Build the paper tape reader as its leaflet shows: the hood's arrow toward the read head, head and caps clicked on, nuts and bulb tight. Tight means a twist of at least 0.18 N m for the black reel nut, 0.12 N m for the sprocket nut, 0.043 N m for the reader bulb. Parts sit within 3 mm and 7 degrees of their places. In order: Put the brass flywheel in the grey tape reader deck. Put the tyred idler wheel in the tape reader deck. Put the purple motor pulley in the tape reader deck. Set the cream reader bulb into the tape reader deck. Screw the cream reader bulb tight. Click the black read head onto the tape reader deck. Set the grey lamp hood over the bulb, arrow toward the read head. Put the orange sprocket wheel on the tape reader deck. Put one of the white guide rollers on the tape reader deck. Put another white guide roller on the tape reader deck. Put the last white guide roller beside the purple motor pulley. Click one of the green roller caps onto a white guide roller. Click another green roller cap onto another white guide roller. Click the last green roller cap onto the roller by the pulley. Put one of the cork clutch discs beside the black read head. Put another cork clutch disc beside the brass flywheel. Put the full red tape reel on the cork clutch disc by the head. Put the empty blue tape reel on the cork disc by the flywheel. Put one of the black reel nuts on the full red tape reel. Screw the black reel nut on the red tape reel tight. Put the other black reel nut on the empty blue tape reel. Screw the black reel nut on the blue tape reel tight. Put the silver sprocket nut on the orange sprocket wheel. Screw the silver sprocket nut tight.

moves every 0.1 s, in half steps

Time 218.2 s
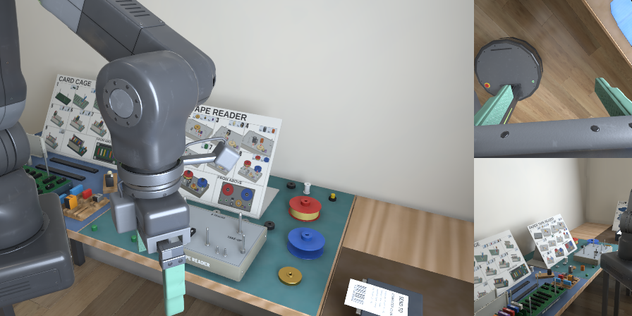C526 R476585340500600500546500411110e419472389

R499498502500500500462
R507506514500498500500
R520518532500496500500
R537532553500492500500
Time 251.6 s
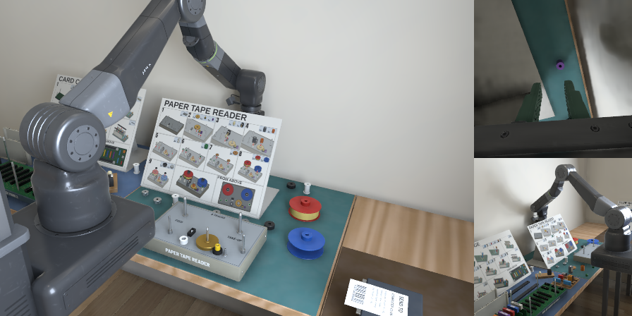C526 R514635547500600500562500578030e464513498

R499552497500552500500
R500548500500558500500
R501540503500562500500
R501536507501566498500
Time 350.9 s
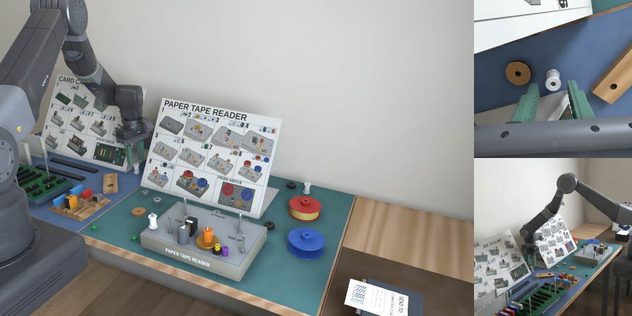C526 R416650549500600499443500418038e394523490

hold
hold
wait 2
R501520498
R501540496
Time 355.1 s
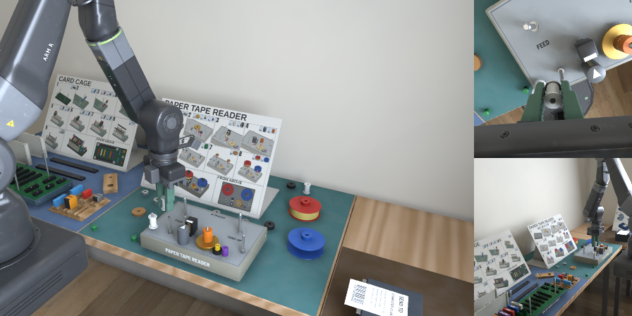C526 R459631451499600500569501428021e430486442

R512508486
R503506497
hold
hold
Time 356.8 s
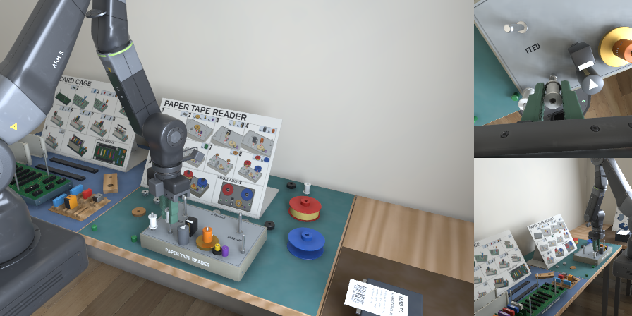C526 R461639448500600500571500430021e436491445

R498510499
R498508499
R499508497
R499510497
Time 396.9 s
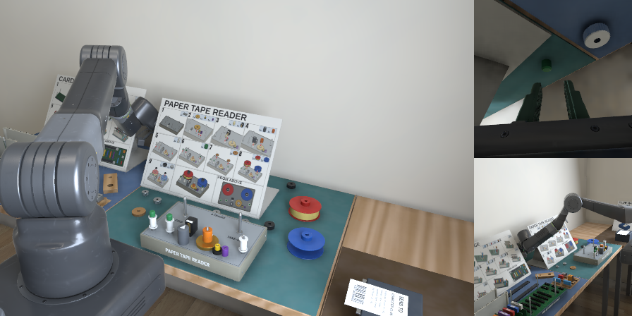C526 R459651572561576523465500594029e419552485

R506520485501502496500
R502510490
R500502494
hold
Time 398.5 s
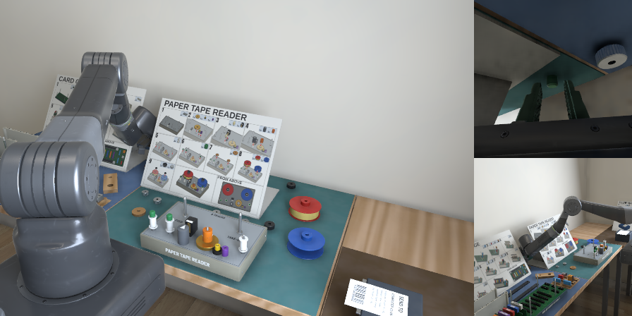C526 R459656571563574523465500594029e419557486

R501502498
hold
R499498497502500501471
hold
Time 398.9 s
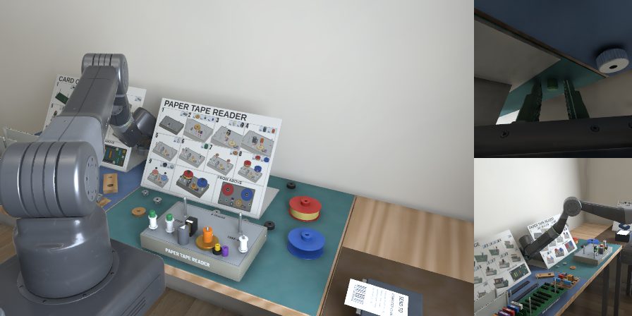C526 R459658571563574524465500594029e419557486

R501496498
hold
hold
hold
R501484498
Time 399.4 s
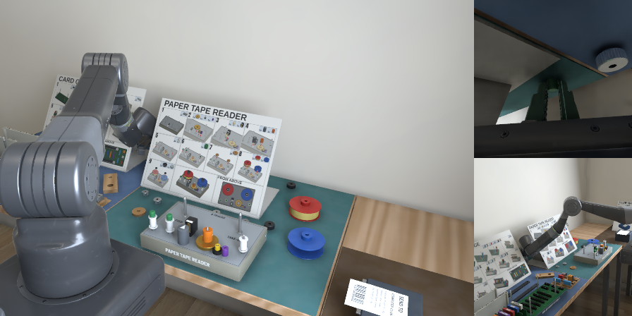C526 R459657571563574524465500594014e419557486

R501472498
R500466500499500502500
R498468506499500504500
R496466511498500506500
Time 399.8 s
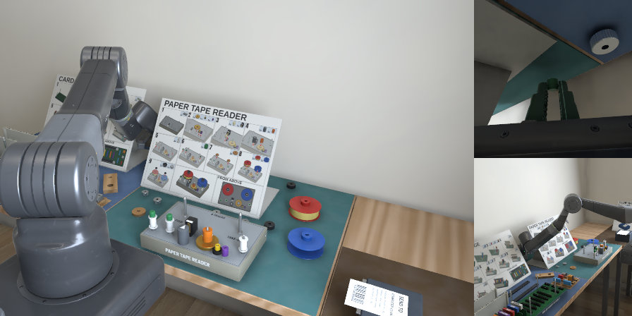C526 R459651572562575524465499594014e419553485

R494466515497500507500
R493464517497498507500
R493460519497496507500
R492456520496496509500
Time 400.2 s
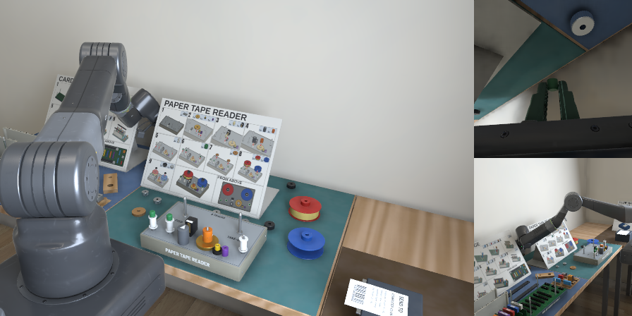C526 R457644576557579522464500593014e419550484

R491452522496498511500
R490448520495498513500
R486444518495496513500
R484438517496498511500
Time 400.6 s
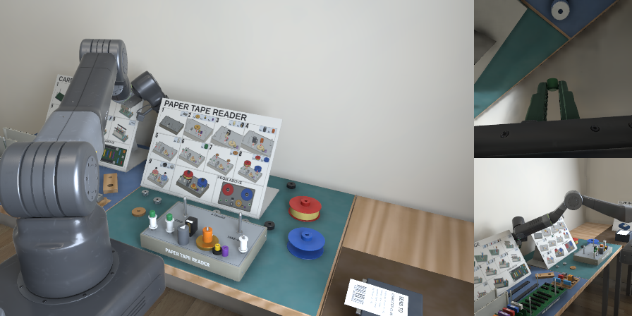C526 R455635580551584521462500592014e420548484

R483434515496500511500
R483428510496500509500
R484424507498500506500
R487420501499500504500
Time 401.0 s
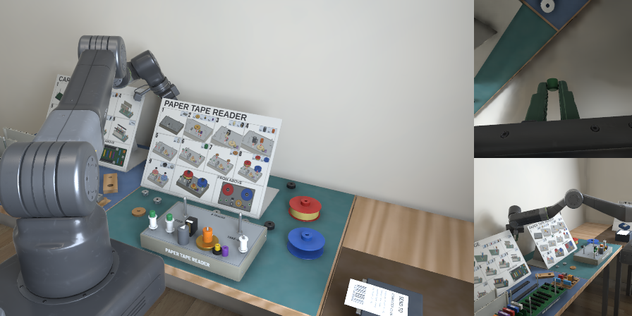C526 R451621584544588519461500592014e419546483

R490418498
R495414491
R498412484
R504408478501500498500
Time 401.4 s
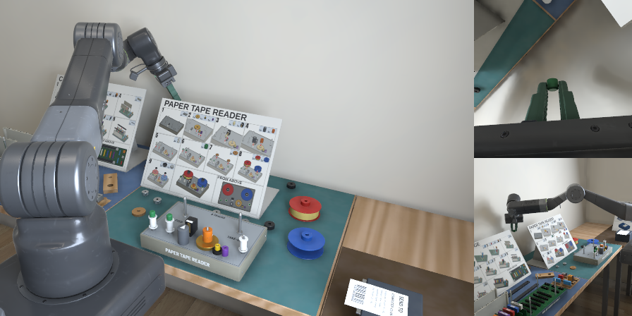C526 R449601583543588518461500592014e419537481

R510408474501502496500
R518410466501506496500
R525414454501512498500
R530434430501526498500
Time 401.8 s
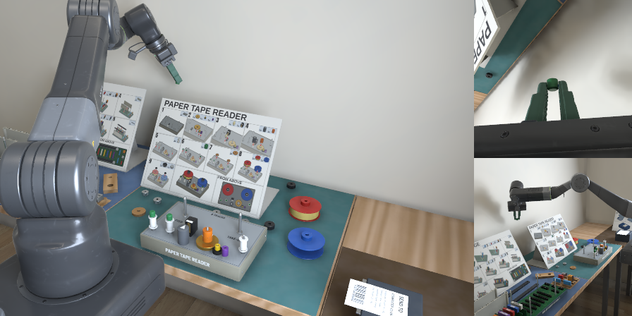C526 R453582576546587517465500594014e420522474

R533458406501538496500
R534478389500546496500
R537490381500552496500
R538502379499554493500
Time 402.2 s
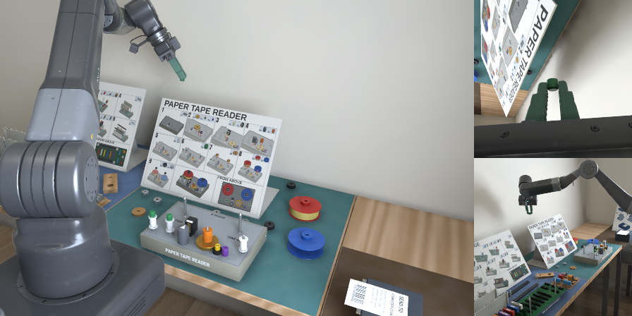C526 R460576554551586502497499600014e422505463

R540508378499556493500
R541514376498556495500
R544522375498554495500
R546530379497554497500
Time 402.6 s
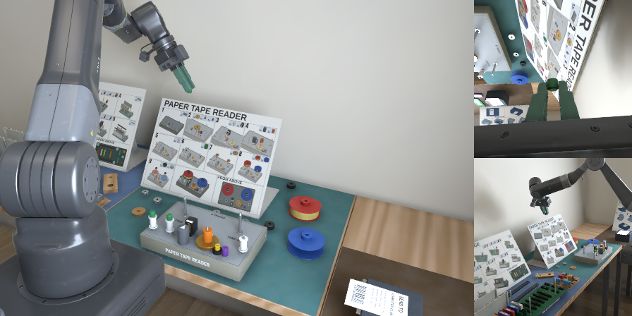C526 R468579528552583481536499593014e426496455

R548536381497554497500
R547540383495554496500
R547542383495552496500
R548542386497552497500
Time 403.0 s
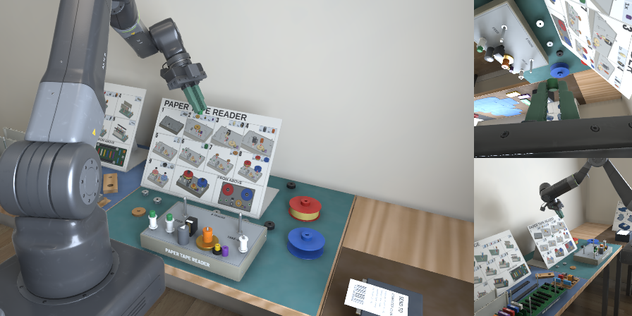C526 R477586507544581462565500576014e434492451

R546540385497552497500
R545540387494552498500
R545542389494552498500
R542542390496550499500
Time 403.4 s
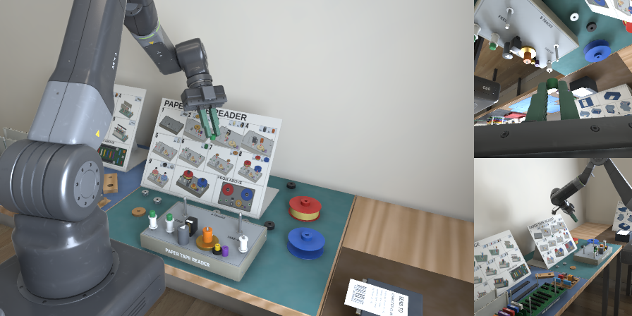C526 R488597479525579444591500541014e444491448

R542542390496550499500
R542540390496550500500
R543540392494550500500
R541540392494552500500
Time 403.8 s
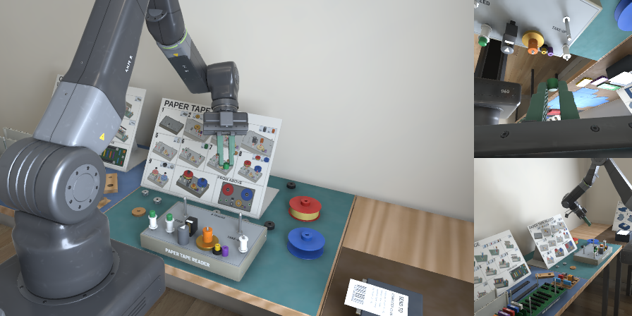C526 R496605459505577437600500509014e457492445

R540544395496550500500
R537552403496548500500
R532564414496544500500
R523570438498532499500
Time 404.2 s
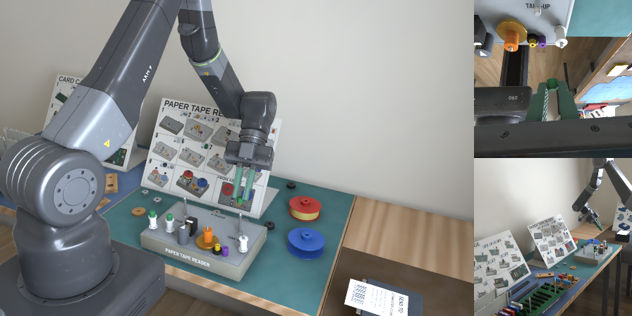C526 R505618435479575437595500468014e475498442

R513568462498520499500
R505554483500512500500
R500538494501506498500
R499520497501502498500
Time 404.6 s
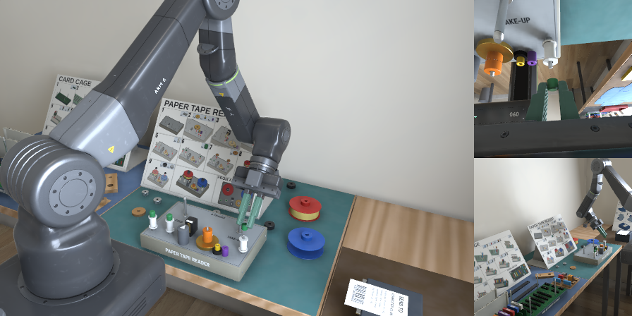C526 R507630430472574439591500458014e484506444

R498510499
hold
hold
hold
hold
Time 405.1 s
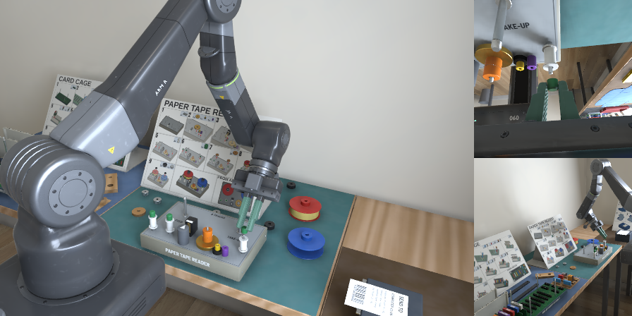C526 R507631430472574439591500458014e484507444

hold
R496500500
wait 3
R498500499
R498504499
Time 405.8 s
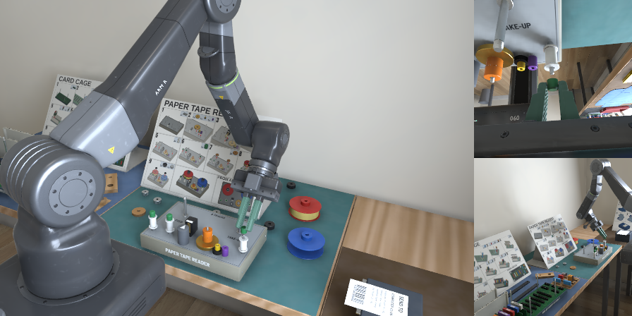C526 R507631430472574439591500458014e484507445

R498508499
R498508499
R498508499
R498510499
